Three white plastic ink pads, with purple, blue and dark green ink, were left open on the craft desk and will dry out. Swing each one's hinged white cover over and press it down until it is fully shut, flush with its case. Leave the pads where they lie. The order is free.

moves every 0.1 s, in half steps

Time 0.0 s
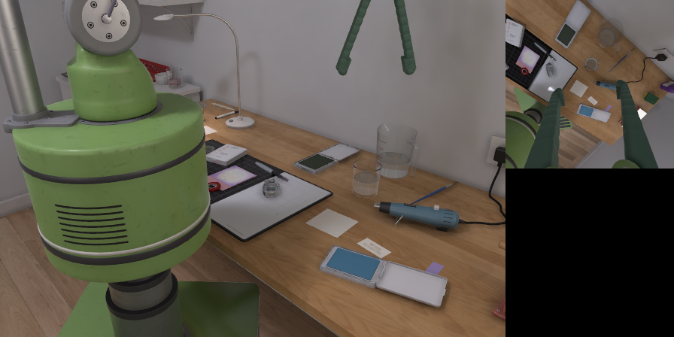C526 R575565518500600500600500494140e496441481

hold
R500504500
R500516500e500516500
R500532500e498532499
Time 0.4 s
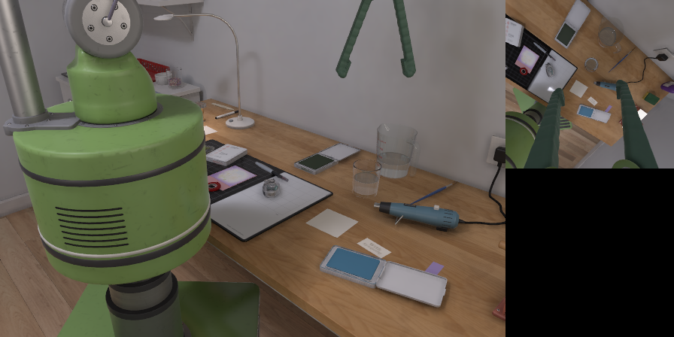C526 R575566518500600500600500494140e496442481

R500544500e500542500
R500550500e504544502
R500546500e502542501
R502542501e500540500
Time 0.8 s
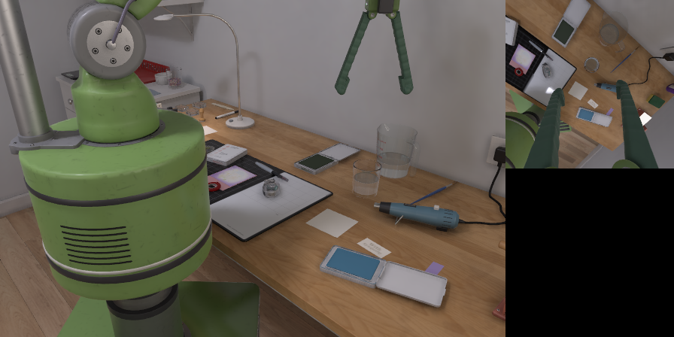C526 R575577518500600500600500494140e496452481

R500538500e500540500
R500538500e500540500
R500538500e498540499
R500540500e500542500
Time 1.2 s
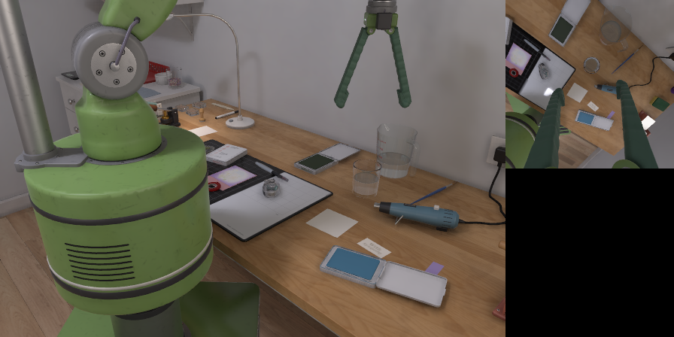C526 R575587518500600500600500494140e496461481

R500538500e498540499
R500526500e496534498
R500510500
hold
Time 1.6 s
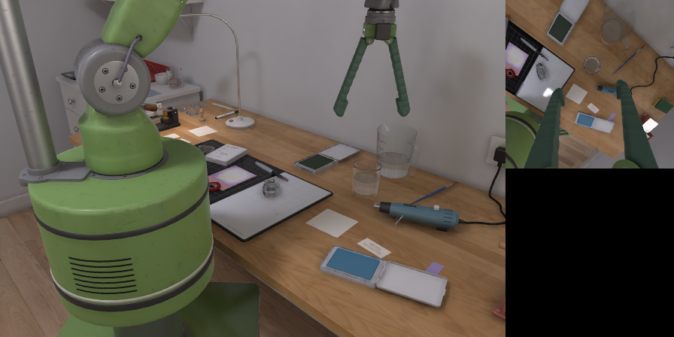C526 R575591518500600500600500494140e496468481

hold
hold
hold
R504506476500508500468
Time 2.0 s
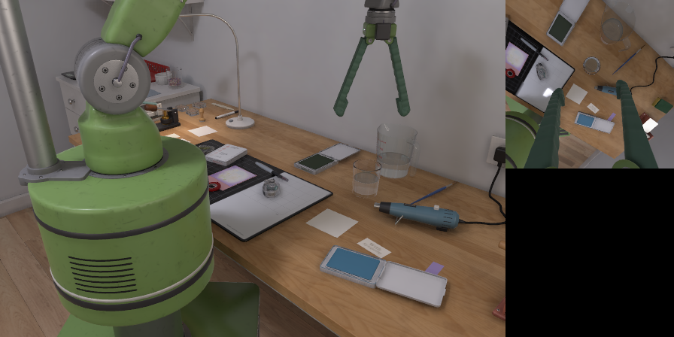C526 R575592518500600500600500494140e496468481

R510512448500518500500
R518518425502528501500
R520522410501538503500
R521526398500548504500
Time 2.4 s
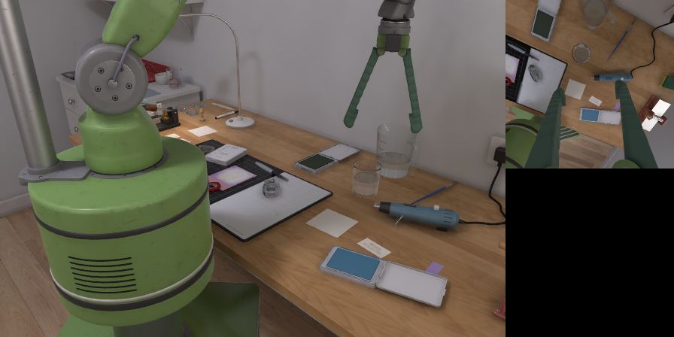C526 R579596500499600501595502469131e498467474

R524528392498556504500
R522528396499560502500
R521528404498560504500
R519528408497560503500
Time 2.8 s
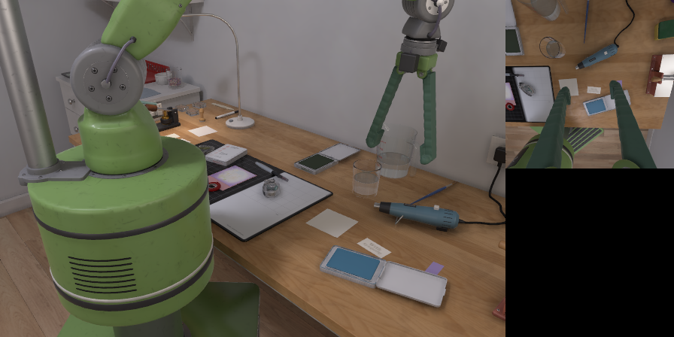C526 R584602477496600503571505430108e504470464

R521530409497562503500
R519530412497562503500
R521532413496560505500
R521534413496560505500
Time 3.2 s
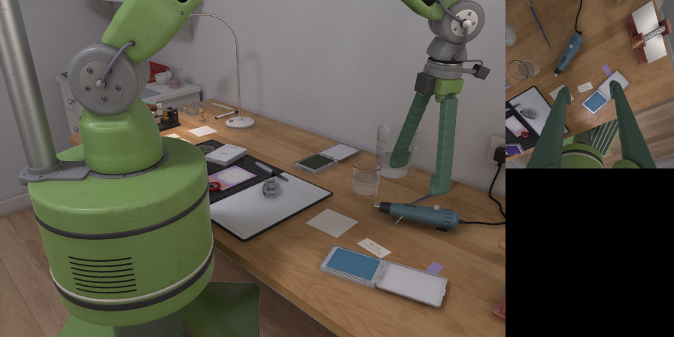C526 R587608460494600503536505407108e510475454

R517538411497560503500
R517542411497560503500
R520548410496560505500
R520560410496558505500
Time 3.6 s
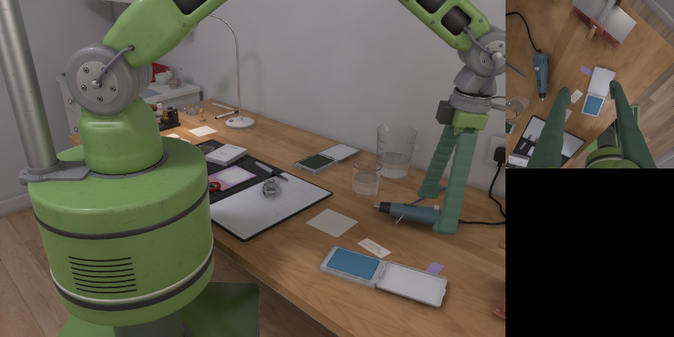C526 R592619437492600505484504401108e517484444

R516568413497554503500
R510572432495544502500
R507570455495534502500
R504558476496522500500
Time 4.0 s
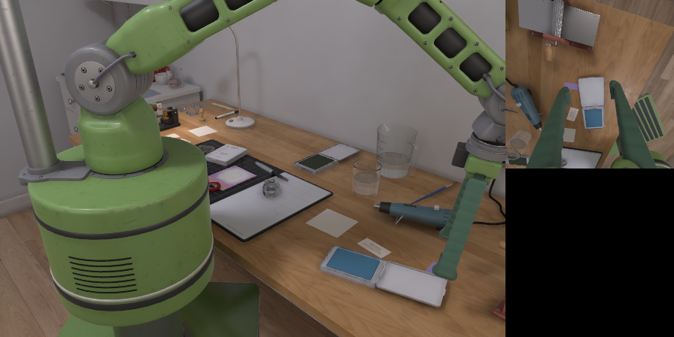C526 R594635424490599506453500412108e524497435

R500542489498514499500
R497522497
hold
R500500500
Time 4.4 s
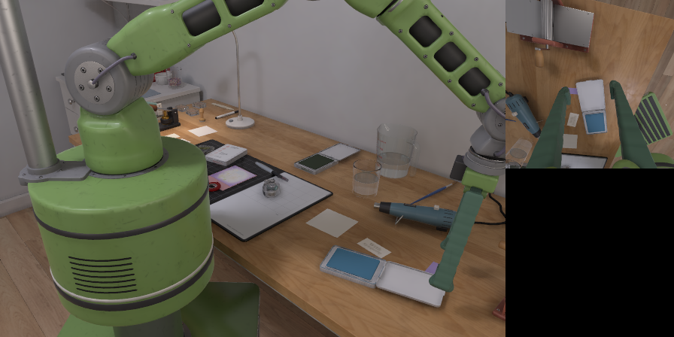C526 R594639423491599506450500414108e525500434

hold
hold
R499512502
R499526502
R498538499
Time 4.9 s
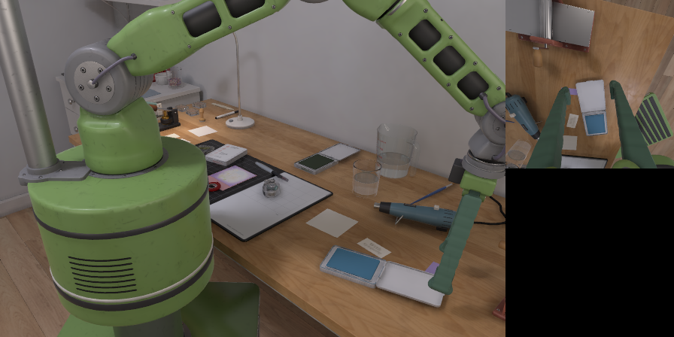C526 R594642423491599506450500413108e526501434

R498542499
R500542500
R499540502
R499534502
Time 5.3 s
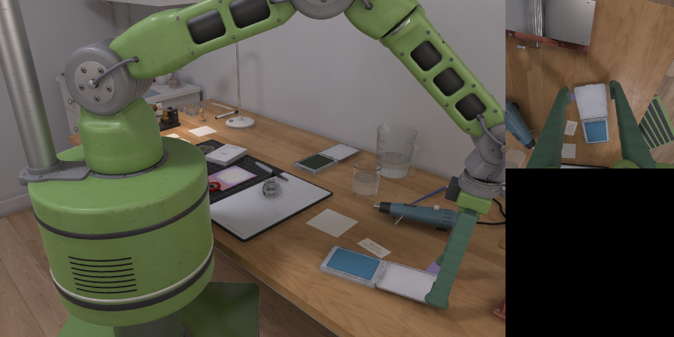C526 R593650423490599506450500413108e528507433

R497526501
R497518501
R497512501
R500506500
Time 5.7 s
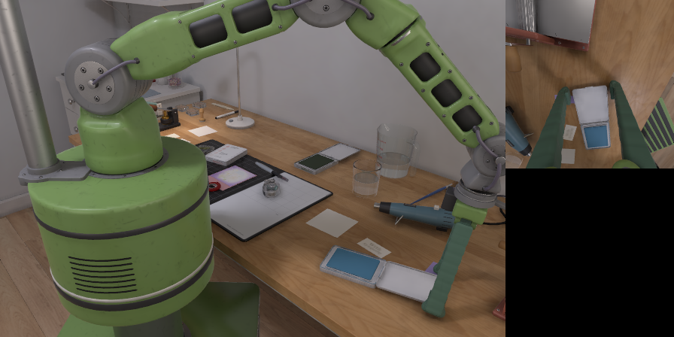C526 R593655423491599506450500413108e529510433

hold
R500500500500500500485
R500500500
hold
hold
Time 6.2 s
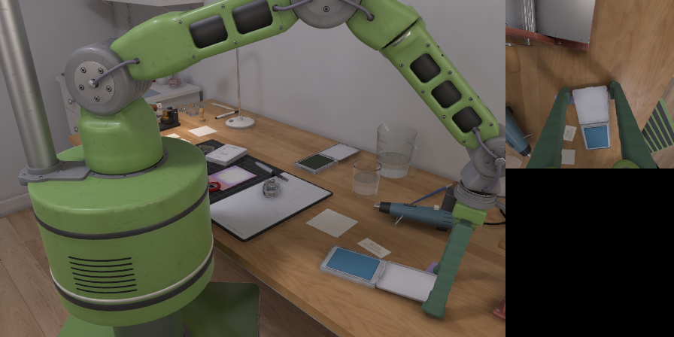C526 R593656423491599506450500413104e529510433

hold
hold
hold
hold
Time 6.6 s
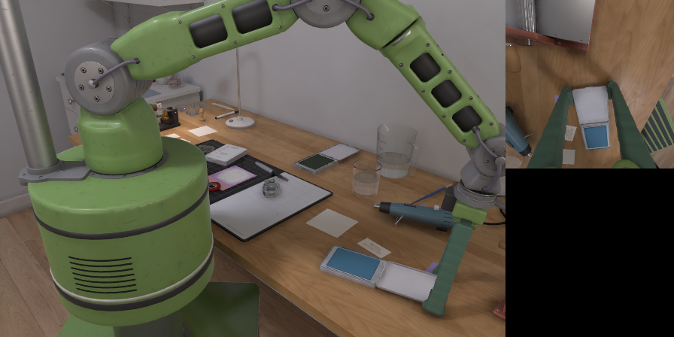C526 R593655423491599505450500413094e529510433

hold
hold
R500494500
R499484502
R497474501501500503500
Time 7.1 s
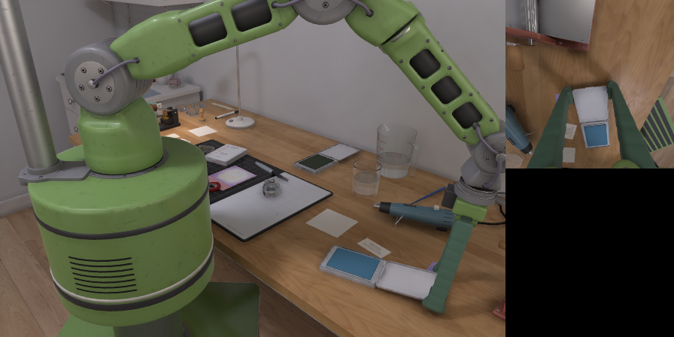C526 R593654423491599506450500413095e529509433

R495468502503500503500
R494460504504500506500
R489452506506500511500
R483446510509500515500
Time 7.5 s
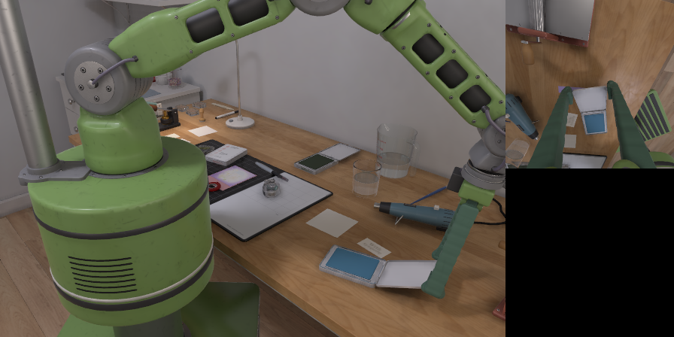C526 R591644425484598509450500413095e528505433

R475444513510500517500
R468442519511500520500
R462446522510500517500
R456454526508500512500
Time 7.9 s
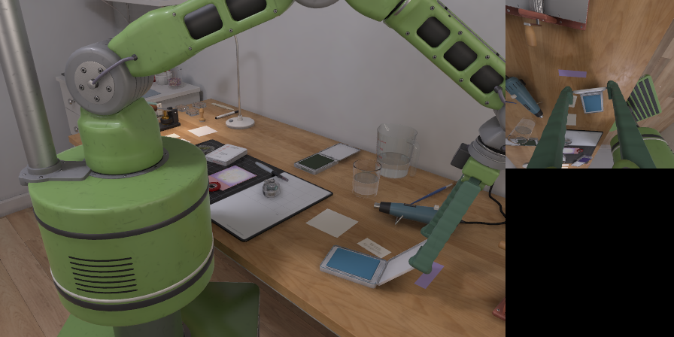C526 R583631429473595516450500413095e526502433

R450460528
R458472525494500493500
R465482520486500478500
R465486520482500470500
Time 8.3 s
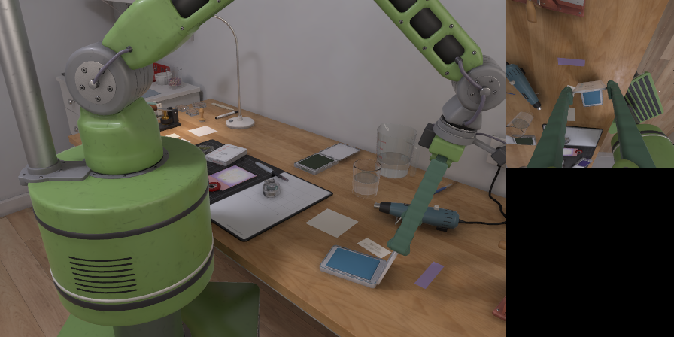C526 R574626434483598510450500413095e517486437

R465490520481500468500
R465496520481500468500
R463498519481500470500
R466502518484500473500
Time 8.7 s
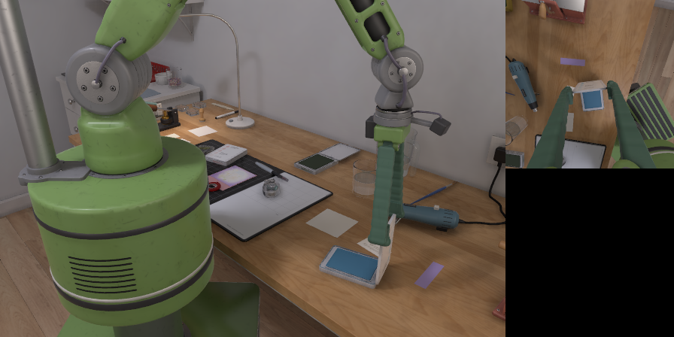C526 R566625439508600495450500414095e502468446

R470508519486500478500
R461518524491500490500
R449526530500500500500
R447534531505500509500
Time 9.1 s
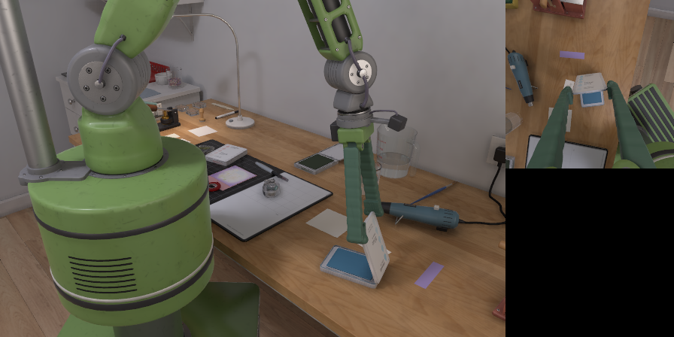C526 R557629445515598491450500414095e497463452

R448540529509500515500
R450546528511500520500
R456550526514500524500
R464554521514500524500
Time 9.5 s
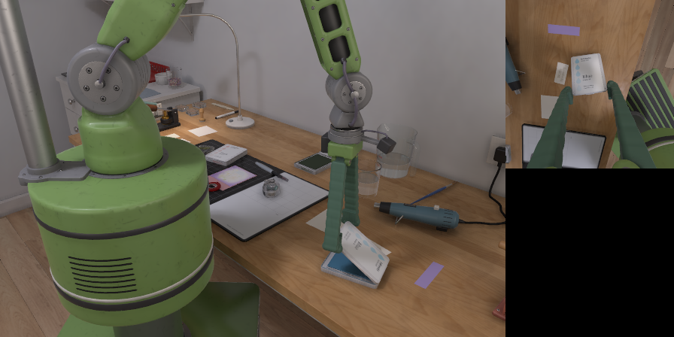C526 R546639451500600499449500414095e503468452

R471556516511500520500
R477552512510500513500
R485546509508500508500
R491538505
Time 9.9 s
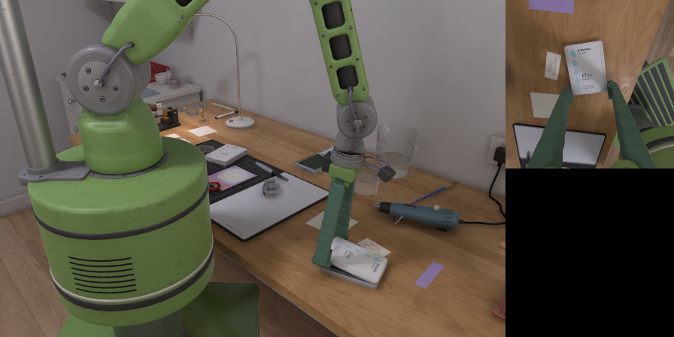C526 R542650453491599505450500414095e512478450

R497532503
R497526501500500500500
R498518499
R500510500
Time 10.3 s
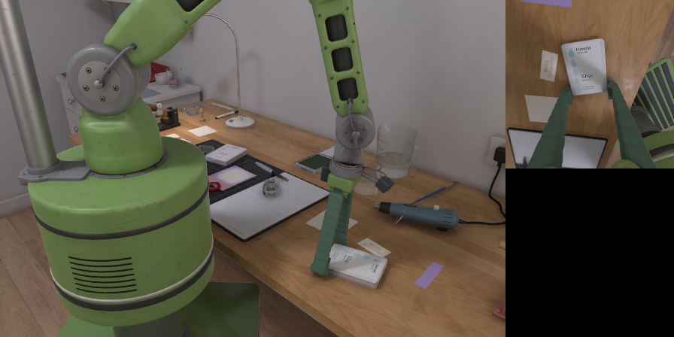C526 R541655453491599505450500414095e516482450

hold
hold
R500500500
hold
hold
hold
R500500500500500500513
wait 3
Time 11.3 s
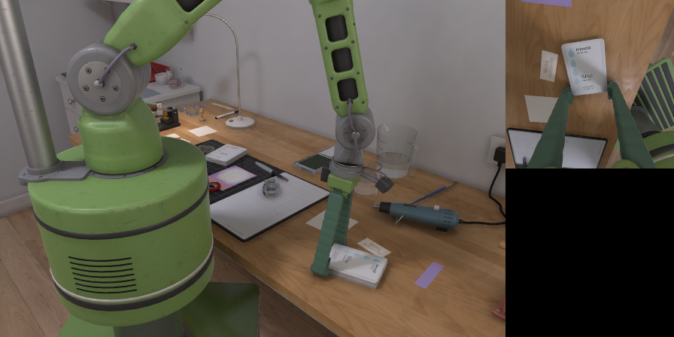C526 R541655453491599505450500414095e516482450

hold
hold
hold
hold
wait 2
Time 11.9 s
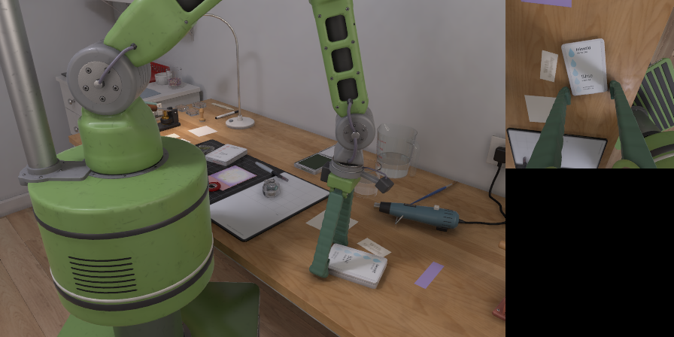C526 R541655453491599505450500414108e516482450

R499476502
R498448504
R502424510500496500500
R506408520501494498500
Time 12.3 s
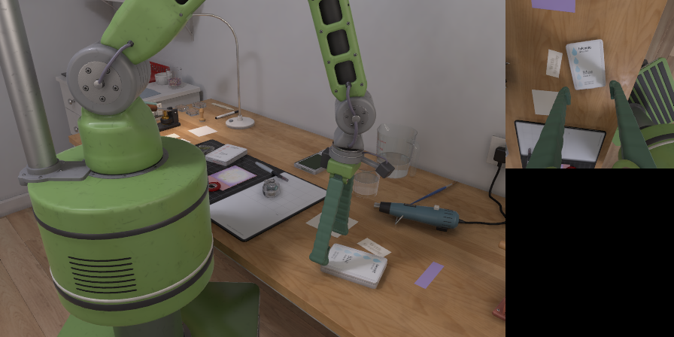C526 R541647454492600505450500413108e509474451

R508398536503490499500
R511394553503486497500
R517402571503482497500
R519412585504480495500
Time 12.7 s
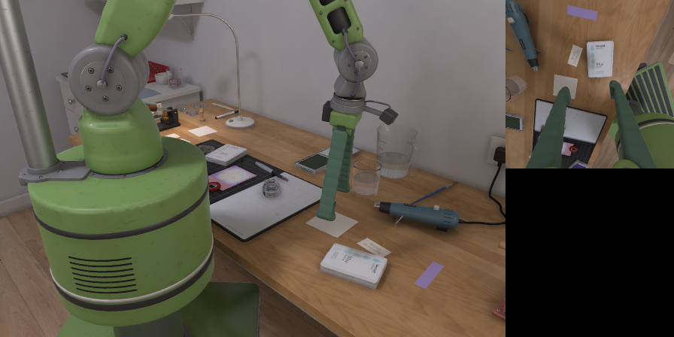C526 R544622466495600506460503409108e493461457

R522422593504480495500
R524430600506480496500
R527440608507478494500
R528448611506476492500
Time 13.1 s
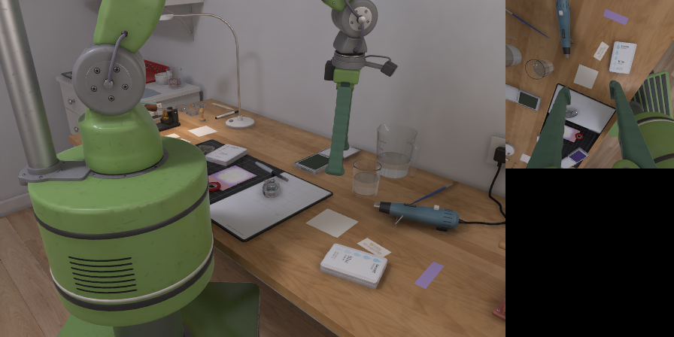C526 R549606488498600508475507403108e484456465

R526456614506474492500
R527464617506474492500
R529472618506474492500
R530478620507474490500
